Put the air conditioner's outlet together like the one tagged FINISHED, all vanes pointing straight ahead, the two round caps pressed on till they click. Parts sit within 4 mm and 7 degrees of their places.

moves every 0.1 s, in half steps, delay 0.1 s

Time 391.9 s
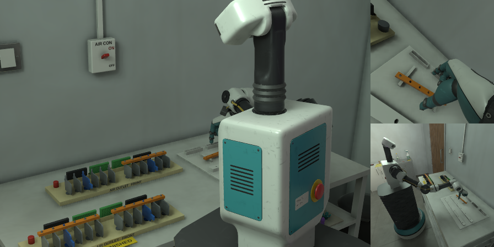C521 R537690711499600500431500573064t516494625i515602625m506543574r490540566l479539560e573648617

Rt500494498
hold
hold
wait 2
R504504494499500498500t500515501i500483500
R506514493t500518498i500481497
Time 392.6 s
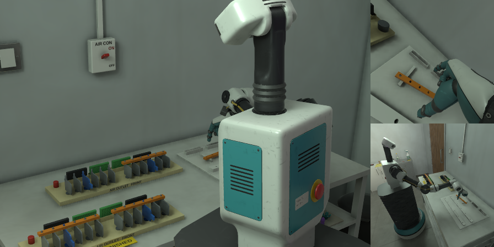C521 R538691711500600500431500573065t516492623i515600624m506543574r490540566l479539560e573648617

R505522491t500516495i500484492
R505520491502502499500t500512488i501487484
R504510494t500510485i501489487
Rt501512489i501490493
Rt501512494i501491499
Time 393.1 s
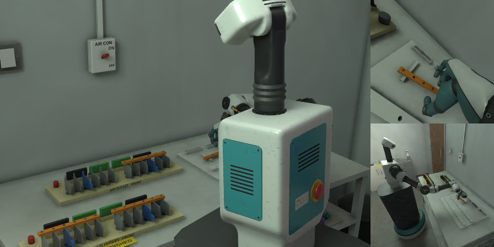C521 R539695711501600500432500573028t516516608i516575608m506543574r490540566l479539560e574650616

Rt501510498i501495500
R500496496t500503499i500495499
Ri500497500
Rt500499500
Rt500503500i500499500
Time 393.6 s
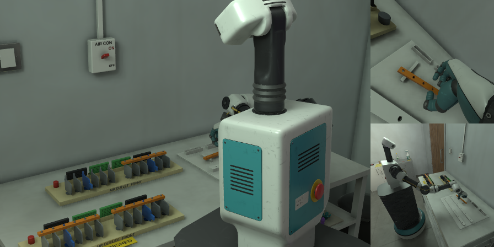C521 R539696710501600500432500573017t517523606i517567608m506543574r490540566l479539560e574650616

Rt500503500
R500498496t500502499i500497498m500500499r500500499l500500499
R500512496501498502500i500498499m501500500r499500500l501500500
R498526496t501502499i501496499m501500498r500500498l501501498
R498526496t500501500i500499500m500500501r500500501l501500500
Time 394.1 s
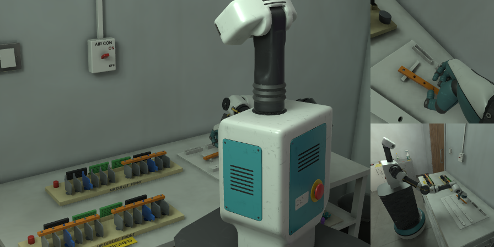C521 R539699710500600500431500573012t517527605i518565607m507543573r490540565l479539559e573650616

R498516496t500501501i499502501l500500501
Rt500500501i499503501
hold
hold
Rt500505500i500495500
hold
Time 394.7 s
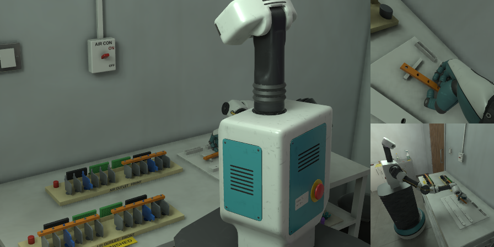C521 R538701710500600500431500573012t517528606i517567608m506543574r490540566l479539560e572650615

Ri500495500
Ri500495500
Rt500501500i500495500
Rt500501500i500495500
Rt500499499i500499499
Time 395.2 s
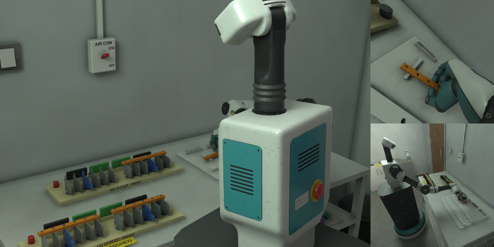C521 R538701710500600500431500573004t517533607i518560608m506543574r490540566l479539560e572650615

Rt501502498i501497498m500501498r500500498l500500498
Rm500500497r500500497l501500497
R500488496t501504499i501496499m500500497r500500497
R500480496t500503499i500496498m500500497r500500497l501500497
R498476495m500500497r500500497
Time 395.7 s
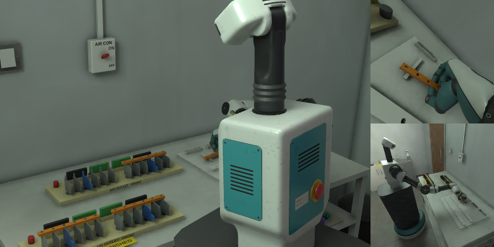C521 R538701710500600500431500573003t518533606i519558608m506543571r490540563l479539557e573650615

R494476492i501495498m500500497r500500497l500500498
R486470489498502501500t500503499m500500497r500500497l500500498
R473464484
R453464473497502499500m500500497r500501498l500501498
R435466463497502499500
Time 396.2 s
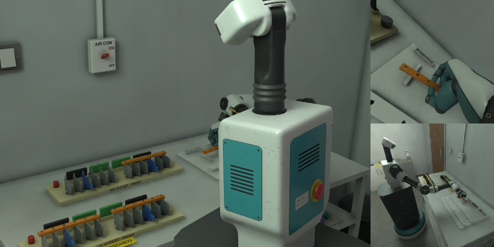C521 R534694708499600499432500573002t518534606i519558608m506544567r490540559l479539554e572652614

R417470456497504499500
R407476450496504500500m500501499r499501499l500501499
R399482447496504500500
R401484446497504499500
R400486444497504499500
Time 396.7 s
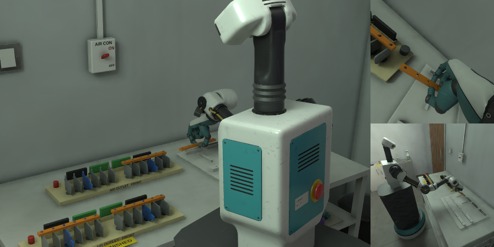C521 R512689697500600496435503576003t518533606i519558608m506544564r490542558l478541552e559657609

R402484443497504499500
R404486442499504498500
R404486442499504498500
R403486441
R405486440499502498500
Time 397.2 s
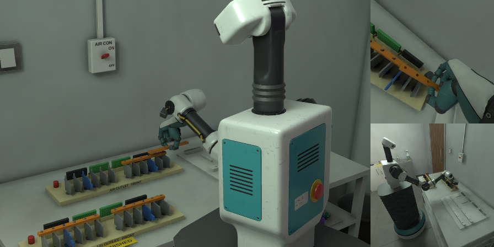C521 R489686684501600495437505578003t518533606i519558608m506544564r490542558l478541552e543659602

R407486439502504499500
R406486437
R406486437502502499500
R408486436502502499500
R409486436503502501500
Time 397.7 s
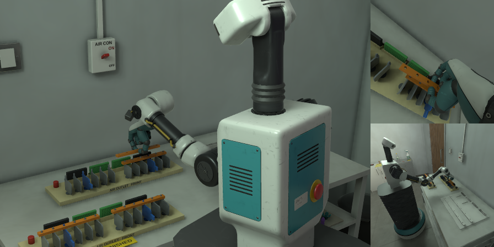C521 R462683666502600495439505579003t518533606i519558608m506544564r490542558l478541552e522656589

R409488434503502501500
R408488432505504502500
R411490430
R420496435503502503500
R430506442503502503500
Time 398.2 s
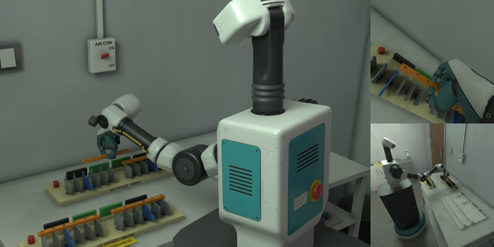C521 R441681651501600498441502581003t518534606i519558608m506544564r490542558l478541552e511650579

R450518457
R467524471503500501500
R485516487
R498504495
hold
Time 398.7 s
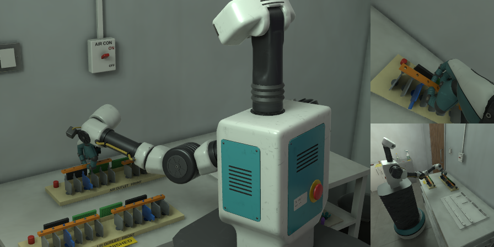C521 R428686642500600500442500581003t518533606i519558608m506544564r490542558l478541552e506647573

hold
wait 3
R502498499
hold
hold
R501498497
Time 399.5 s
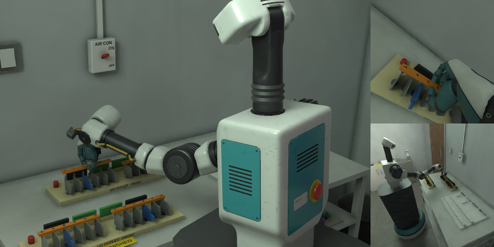C521 R429686642500600500442500581003t518533606i519558608m506544564r490542558l478541552e506647573

R501506497501504497500
R501514497503508497500
R499514498
R501512497
R501508497
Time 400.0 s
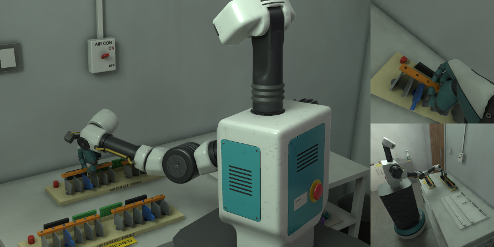C521 R429690642501600501445500583003t518533606i519558608m506544564r490542558l478541552e505647573

R501508497
hold
hold
hold
Rt500502499i500496498r500501500
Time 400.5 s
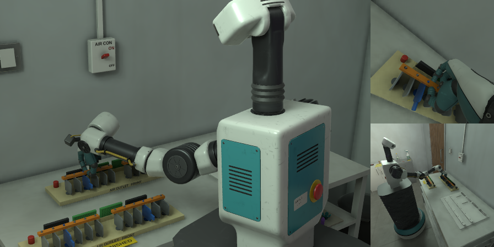C521 R429691642501600501445500583003t518533606i519558608m506544564r490542558l478541552e506647573

Rt500501500i500498499
Rt500499500i500501500r500499500
Rt500497500i500503500r500499500
Rt500495500i500505500
Rt500493501i500507499m500499504r500500502l500499502
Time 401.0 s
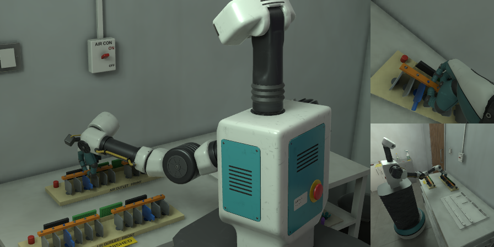C521 R429691642501600501445500583006t518531606i518560608m506544564r490541558l478541552e506647573

Rt500498500i499505499m500500506r500500504l501497503
Rm500499507r500499503l501499505
Ri499500500m500500506r500500502
R507482501r500500502l500500502
R515462509500498500500r500500502l500500502
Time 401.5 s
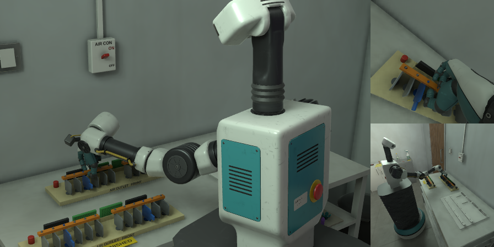C521 R429690642501600501445500583012t518528606i517566608m506543573r490541562l479539557e506647573

R534446522500494500500m500500501r500500502
R556442532500488500500r500500502l500500502
R577440533499480498500r500500502
R588438526499472498500r500500502
R591440498500464500500
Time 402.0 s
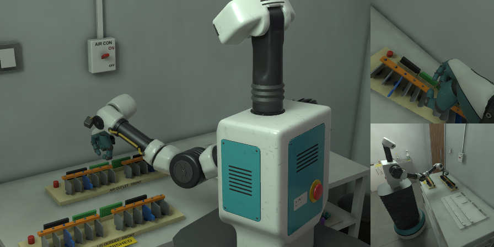C521 R442678649502600501436500577011t518528606i517566608m506543574r490541565l478539559e510651576

R586444468500462500500
R571452439499466498500
R556462424499472498500
R538478424497480499500
R522492437497488499500
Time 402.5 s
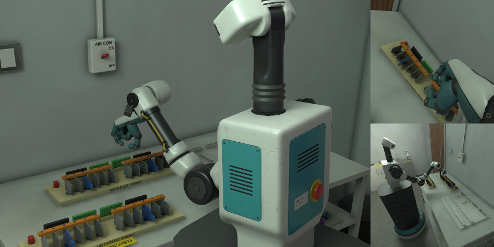C521 R461666639501600503417499555011t518528606i517566608m506543574r490541566l478539559e520663576

R511498462
R503500483
hold
hold
hold
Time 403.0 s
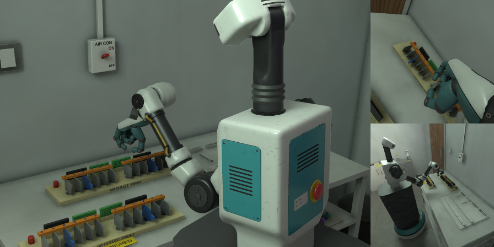C521 R463666632501600501415500553011t518528606i517566608m506543574r490541566l478539559e520666570

hold
hold
R498496496
hold
hold
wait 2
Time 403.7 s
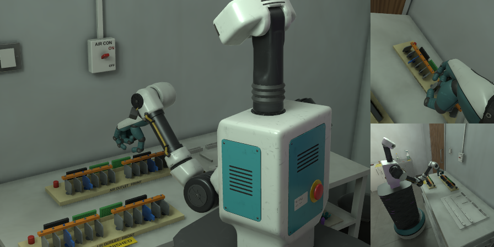C521 R463666632501600501415500553011t518528606i517566608m506543574r490541566l478539559e520666570

hold
hold
hold
hold
hold
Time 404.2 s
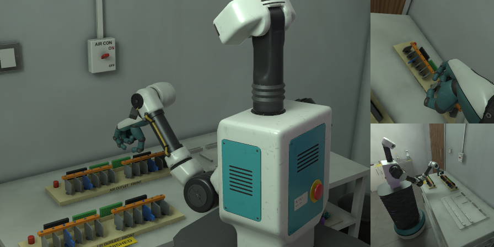C521 R463666632501600501415500553011t518528606i517566608m506543574r490541566l478539559e520666570

done
